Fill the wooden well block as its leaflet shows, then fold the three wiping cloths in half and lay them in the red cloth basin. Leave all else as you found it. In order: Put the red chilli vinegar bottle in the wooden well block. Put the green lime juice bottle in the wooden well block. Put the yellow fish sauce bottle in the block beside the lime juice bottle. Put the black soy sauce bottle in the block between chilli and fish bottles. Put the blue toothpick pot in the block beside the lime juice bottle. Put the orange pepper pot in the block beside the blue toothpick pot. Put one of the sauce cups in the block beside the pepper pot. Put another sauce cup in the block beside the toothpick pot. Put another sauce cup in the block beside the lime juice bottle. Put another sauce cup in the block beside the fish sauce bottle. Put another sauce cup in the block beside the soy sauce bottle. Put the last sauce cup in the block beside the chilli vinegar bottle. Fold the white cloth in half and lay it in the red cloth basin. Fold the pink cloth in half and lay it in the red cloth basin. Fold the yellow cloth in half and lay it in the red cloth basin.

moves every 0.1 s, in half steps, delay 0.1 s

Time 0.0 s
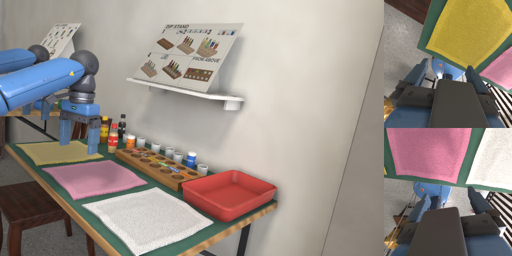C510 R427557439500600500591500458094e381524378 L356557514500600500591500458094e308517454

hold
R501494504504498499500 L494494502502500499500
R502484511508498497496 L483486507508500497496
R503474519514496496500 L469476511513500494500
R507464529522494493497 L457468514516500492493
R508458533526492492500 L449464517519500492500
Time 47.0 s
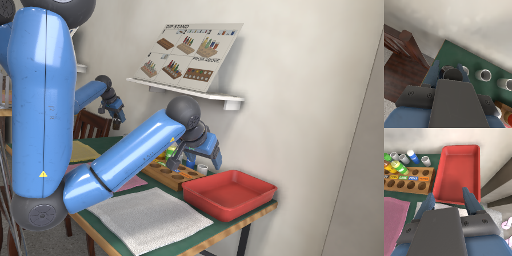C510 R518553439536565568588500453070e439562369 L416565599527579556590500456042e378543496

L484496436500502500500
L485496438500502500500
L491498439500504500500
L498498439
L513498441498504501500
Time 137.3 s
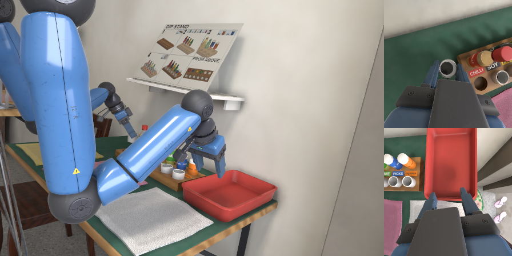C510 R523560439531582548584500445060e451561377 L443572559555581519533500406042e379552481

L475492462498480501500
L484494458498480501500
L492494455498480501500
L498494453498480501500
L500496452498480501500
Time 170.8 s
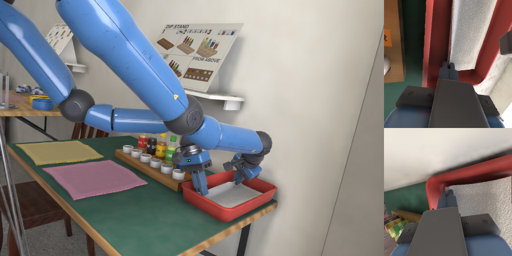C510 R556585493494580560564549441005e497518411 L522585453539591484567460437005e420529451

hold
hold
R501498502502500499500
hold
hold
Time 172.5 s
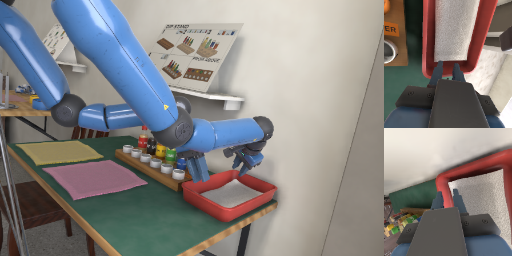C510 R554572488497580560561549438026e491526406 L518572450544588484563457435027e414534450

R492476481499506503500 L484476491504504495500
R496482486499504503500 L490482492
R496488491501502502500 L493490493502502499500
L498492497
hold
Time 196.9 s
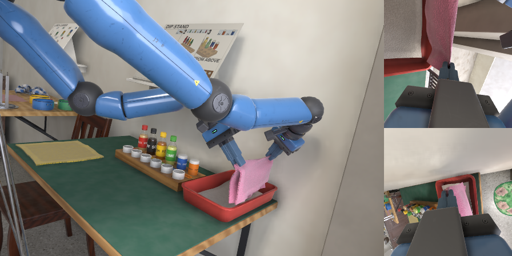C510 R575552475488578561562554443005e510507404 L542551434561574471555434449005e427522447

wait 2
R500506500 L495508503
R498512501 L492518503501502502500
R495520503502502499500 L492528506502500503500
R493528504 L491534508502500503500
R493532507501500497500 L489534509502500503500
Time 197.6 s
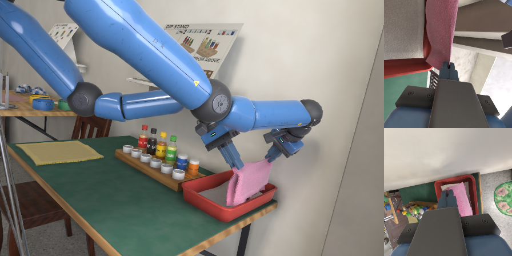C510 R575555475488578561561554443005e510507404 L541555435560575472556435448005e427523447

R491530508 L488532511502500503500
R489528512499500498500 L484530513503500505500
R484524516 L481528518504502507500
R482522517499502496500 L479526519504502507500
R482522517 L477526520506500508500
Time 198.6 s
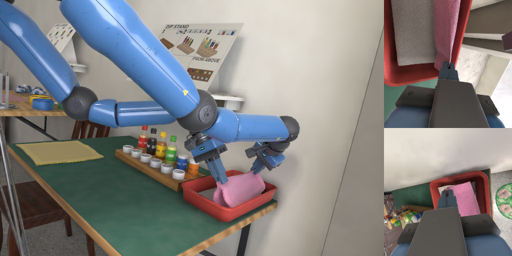C510 R567569483491579561563552442005e503514407 L533569442552582477561445443005e423527449

R482522519501500497500 L477524520506500508500
R481522518501500497500 L479524519506500508500
R481522518 L479524516504502507500
R483520518501500497500 L478524517503502508500
R482522517499502496500 L479522519504502509500
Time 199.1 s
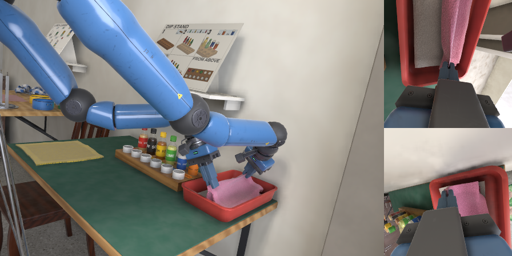C510 R562575487493579561563551441005e500517409 L528576447547586480564452440005e421528450

R482522517 L479522519506502508500
R482520519 L479522516504500507500
R484518516501500497500 L481520515504500507500
R487516513 L484516513503502508500
R491510511 L487512509
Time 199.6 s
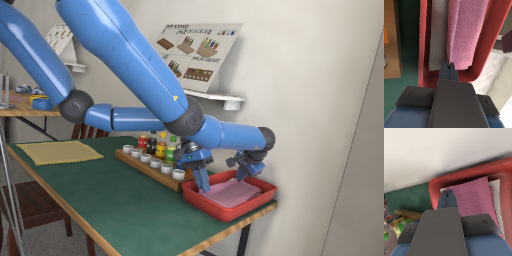C510 R557581492495580560564549440005e496519410 L522582452541590483567458438005e419530451

R494506506 L492508506502500503500
R497504502
hold
hold
R500500500500500500519 L497500499500500500520
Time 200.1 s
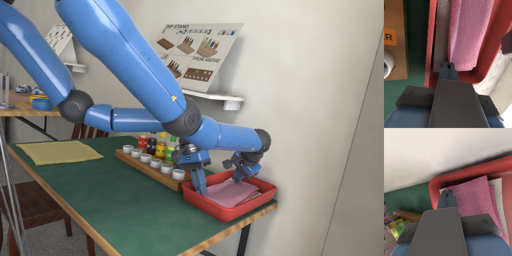C510 R555583493495580560564549441005e495519411 L521584454538591484567461437004e419530452

hold
hold
hold
hold
hold
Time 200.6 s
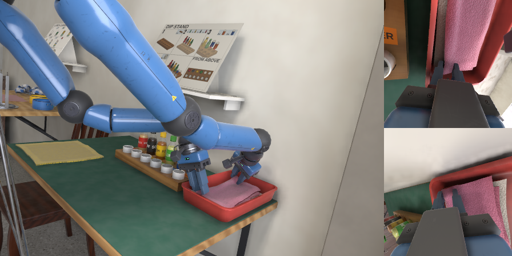C510 R555583494495579561564549441023e496519411 L520584454538591484567461437024e419530451

hold
hold
R504494495498500501500 L506488498
R508484490 L510476493499502498500
R509470489 L512466489
R508460487500502500500 L506460487501500497500
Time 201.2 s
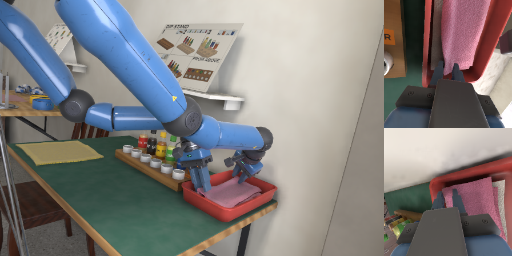C510 R556581492495580560564549440024e496519411 L522580453539591484567460437024e420529451

R502456482498504501500 L496456486503500493500
R493456478498506501500 L486460486503502493500
R487458477498506501500 L479460487504504492500
R486460476498506501500 L475462488503506491500
R487466477501506502500 L478466488503504493500
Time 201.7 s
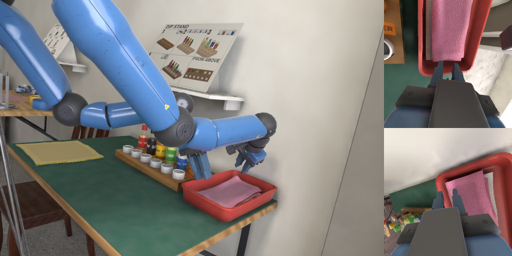C510 R556569487497581559560548437024e492525407 L519569449544589486563458434024e416532449

R488474482501506502500 L482472491504504495500
R492480488499504503500 L487480492504504495500
R496486491498504501500 L491488494
L496494498
R499500498500500500500 L498498501
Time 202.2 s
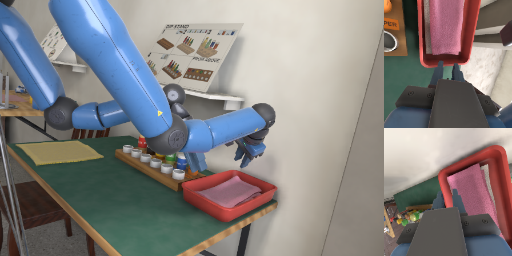C510 R553563483499581559557549434024e489529403 L515563447547587486559457431024e411536448

R498500501
hold
B498500500
R500498500 B489500500
B475500500
B462500501
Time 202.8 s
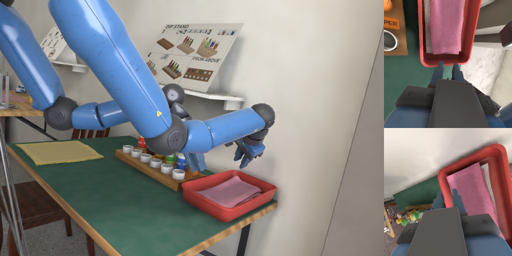C510 R552564482499581559557549434024e488529402 L515563446547587486559457432024e410536447

B457500501
B463500500
B477500500
hold
hold
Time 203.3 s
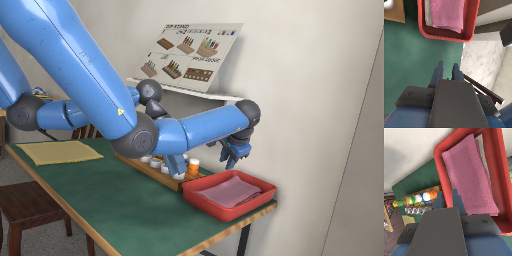C510 R537561466500580560557549434024e474529388 L499561430548587487559457431024e397536433

hold
hold
hold
hold
hold
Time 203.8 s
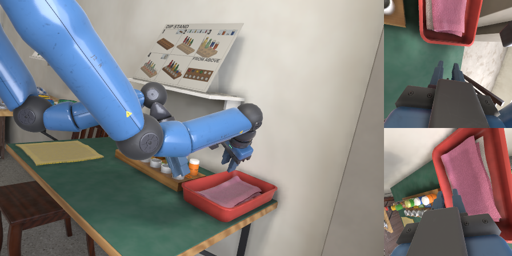C510 R540564469499581559557549434024e475529389 L502563433547587486559457432024e398536434

L501502502
hold
hold
R494498494499506503500 L486500504504506499500
R487496487499512506500 L468498509511512498500
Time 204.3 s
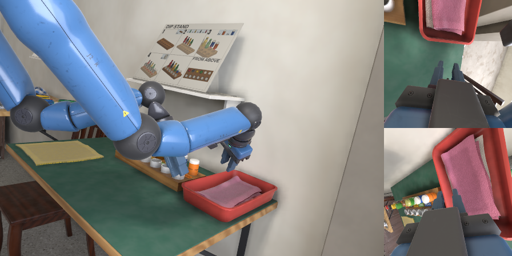C510 R539563468499581559557549434024e475529389 L501563433547587486559457432024e397536433

R477498479496516508500 L452498515515518497500
R470498477493520512500 L443500519519522497500
R470502477493522512500 L441502523521526498500
R470502477493522512500 L443500523522526500500
R466500474495522511500 L446500524522526500500
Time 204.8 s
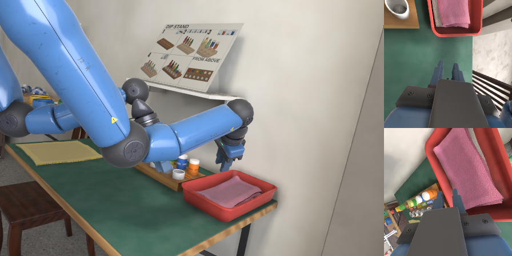C510 R533563463502583555541550424024e469534386 L488563437547588491544467417024e387541433

R466500474495522511506 L449500524521526498506
R465500473495522511500 L451500523521526498500
R465498476495522511512 L452500522520526501512
R465500476495520511500 L453500524520526501500
R465502476494520509518 L456500524520526501511
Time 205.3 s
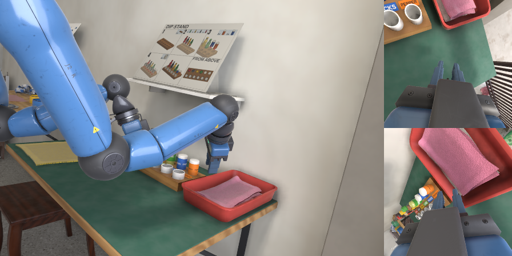C510 R524563456505586550518549415024e461540381 L474563444546589497521485403031e376546433

R463500474494522509500 L458500523520528501500
R461500473497522509507 L459500522521528503506
R459500474497522509500 L461500524521526503500
R457500476494522509505 L460500527520526501506
R448500484494522509500 L453502534519526504500
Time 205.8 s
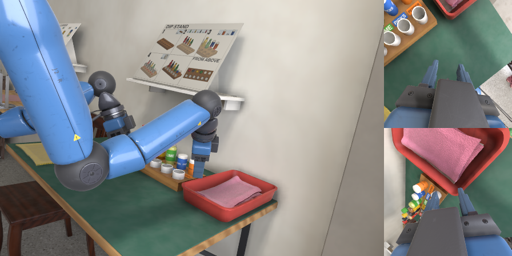C510 R513563449507589545495546411049e453544376 L462563450545589502495505400048e367548433

R437502496497522509506 L445502544519524507506
R430504513497518509500 L437504554516520506500
R426506525497514509500 L433506559513518508500
R423506532497514509500 L434506563513516508500
R422506535497514509500 L434506563513514508500
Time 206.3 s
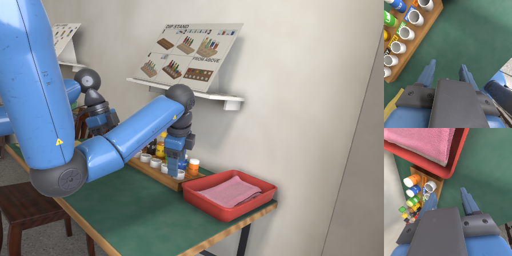C510 R496564449507591540475541412060e443547373 L446564463541591507473520406060e358550433

R422506535497514509500 L432508564511514509500
R422506535497514509500 L433506566511514509500
R421506533497514509500 L434506563511512509500
R420506534497514509500 L434506563511512509500
R418506535497516509500 L434506563511514509500
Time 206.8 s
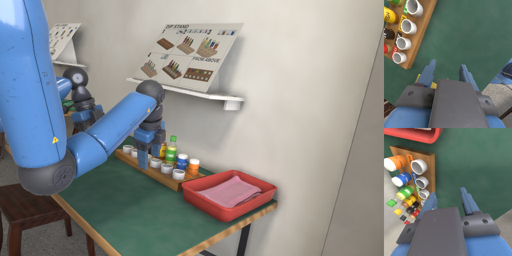C510 R474566459505593536459535416060e437548375 L428566481535593511458526413060e352550432

R418506535498516508500 L434506563511514509500
R418506535498514508500 L435506565509512511500
R418506535497516509500 L435508565509512511500
R418506540497514509500 L434508563509512511500
R419508541496512508500 L434508563508510512500
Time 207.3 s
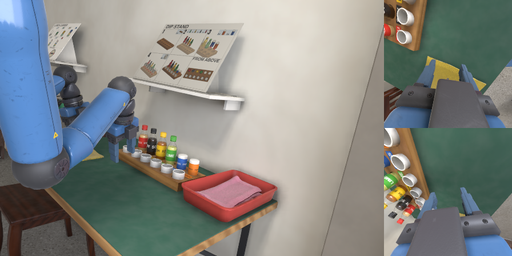C510 R451568469503595532444528422060e433547380 L409568499529594516445530422060e351550433

R423510544494510509500 L434510560506506513500
R426512547494506509500 L433514559504504514500
R425514550494506506500 L433514559502502513500
R425514550494506506500 L432514560502502513500
R427512549493504507500 L432514560502502513500
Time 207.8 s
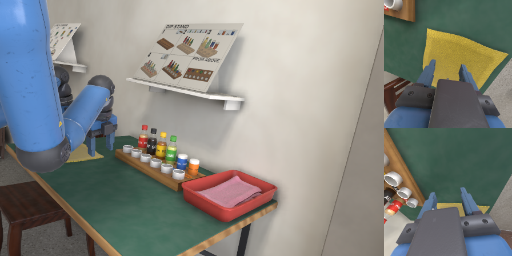C510 R429571482499596527436520426060e428543391 L391571515519596518437526427060e352550439

R428512550493504507500 L432514557502502513500
R426514551494506506500 L432514557503504512500
R427516549493506504500 L434516556502504513500
R432526543487504502500 L437528549494502513500
R438538536483504499500 L441538541486502512500
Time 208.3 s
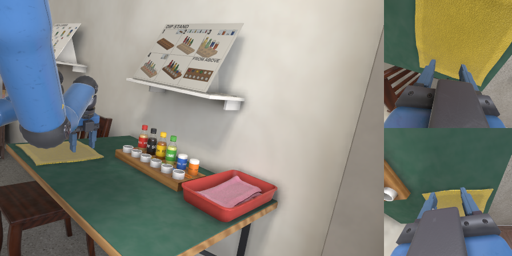C510 R409576495495598520431511429060e421535406 L372576532508598518432519430060e352548448

R454544525481502496500 L456544527481502511500
R473542513479502494500 L473542513479502509500
R486532504485502496500 L484532506483500504500
R493522500491500497500 L491520501489500502500
R496510498 L496508498
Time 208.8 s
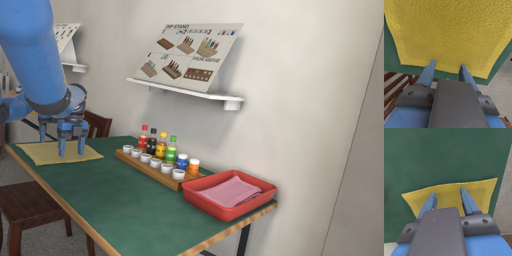C510 R398586502499600502429501429060e413520422 L361587538501600502430502429060e351545460

hold
R501500497500500500500
hold
hold
hold
L501500502
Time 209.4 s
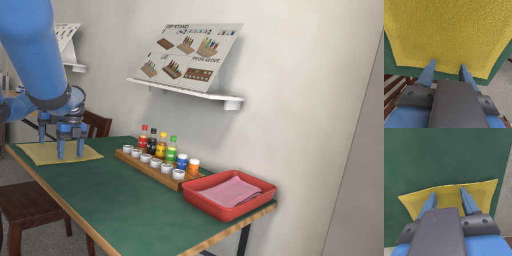C510 R397588501500600500429500429060e413518424 L360588538500600500429500429060e351545460

hold
hold
L500500500
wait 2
R500504500 L499504498
R500508500 L501508497
R498508501 L501508497
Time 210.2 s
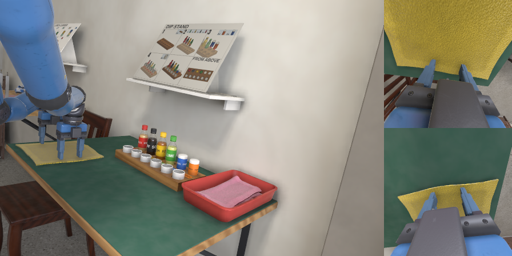C510 R397588501500600500429500429060e413518424 L360588539500600500429500429060e351545460

R497508499 L499506498
R499506498 L499506498
R499504498 L498506497
R499504498
hold
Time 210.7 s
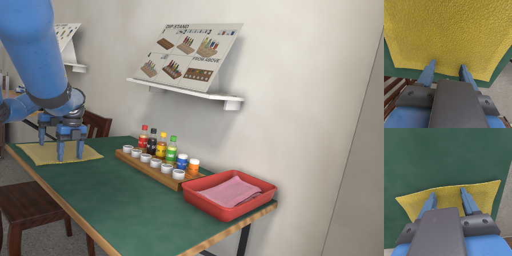C510 R397590502500600501429500429060e413517424 L360590538500600500429500429060e351545460

hold
R499504498499500498493 L499504498497500499492
hold
R499504498498500501493
hold
L499504498
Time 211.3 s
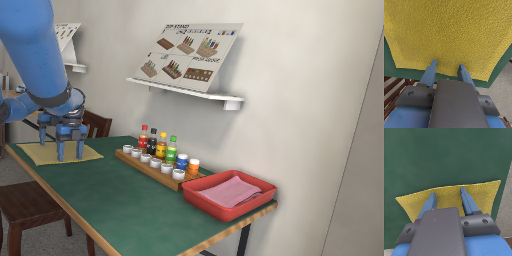C510 R397590501500600500429500429054e412516425 L360590538500600500429500429053e351545460

hold
R500504500500500500490 L499504498500500500492
R500504500500500500490
hold
hold
R502504499500500500492 L500504500498500501490
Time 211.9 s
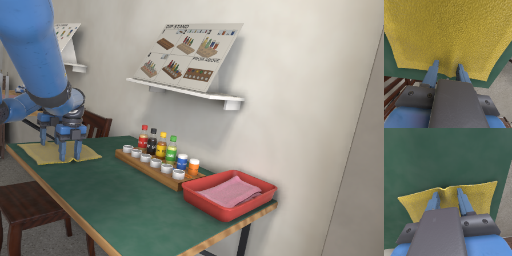C510 R397590502500600500429500429045e412516425 L360590538500600500429500429045e351545460

L500504500498500501490
R502504499499500498492
hold
hold
hold
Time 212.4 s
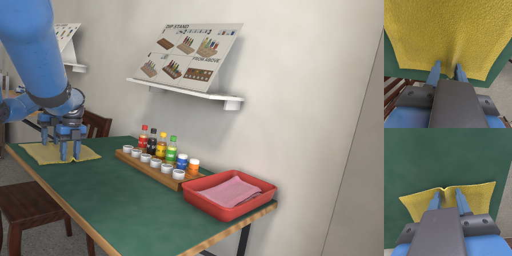C510 R397590502500600500429500429037e412516425 L360590538500600500429500429036e351545460

R499504498498500501490 L500504500500500500492
R499504498498500501490
R502504499
hold
hold
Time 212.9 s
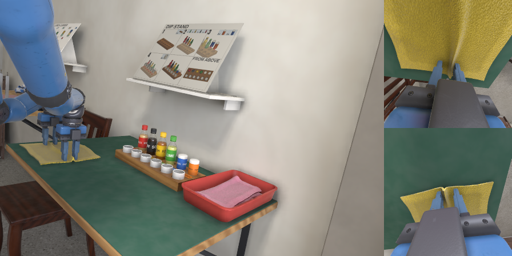C510 R397590501500600500430500429028e412516425 L360590538500600500429500429029e351545460

hold
R502504499500500500492 L500504500500500500490
L500506500500500500490
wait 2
R502504499499500498490 L499504498500500500492
R502504499499500498490
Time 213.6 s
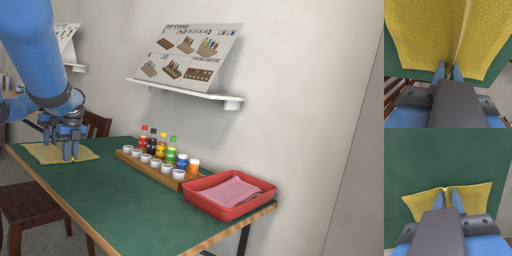C510 R397590502500600500430500429021e413517425 L360590538500600500429500429020e351545460

L500506500
hold
hold
hold
R499506498498500501494 L500504500500500500493
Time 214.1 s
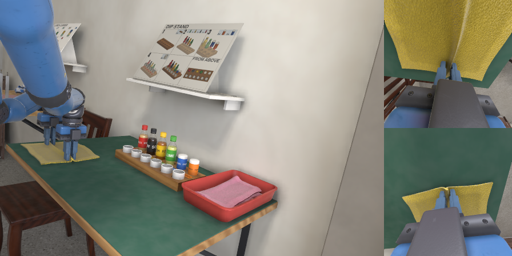C510 R397590502500600501430501429013e412516425 L360590538500600500429500429014e351545460

R499504498498500501494 L500504500500500500493
R499504498498500501494
hold
hold
hold
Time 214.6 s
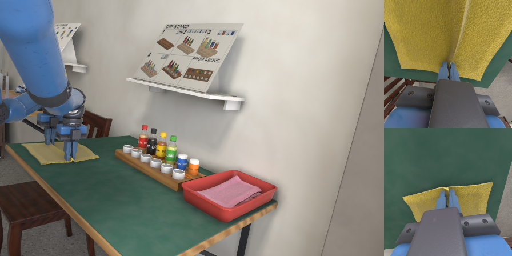C510 R397590502500600500429500429007e412516425 L360590538500600500429500429008e351545460

hold
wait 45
R504488499506500501500 L508488504505500497500
R508468502514498503500 L512468507513500494500
R517444503519498504500 L518444505523498492500
R524426503525498505500 L524424503529498490500
